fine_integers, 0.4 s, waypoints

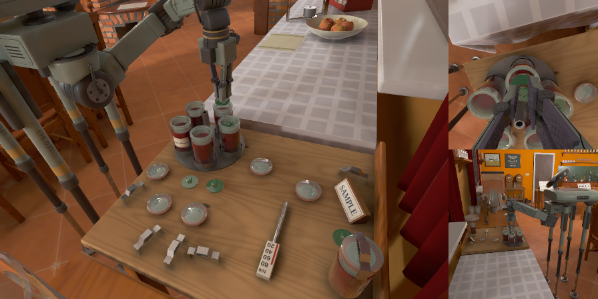R 599 125 154, 0 0 -100, 97 -25 0, 14. Base. Camera 888 -457 504, -34 67 -66, 91 40 -7
59884,12460,15373,24793,19255,17,1398,0,0,0

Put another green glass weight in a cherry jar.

59776,12479,13356,24773,19243,33,917,7,-10,-2
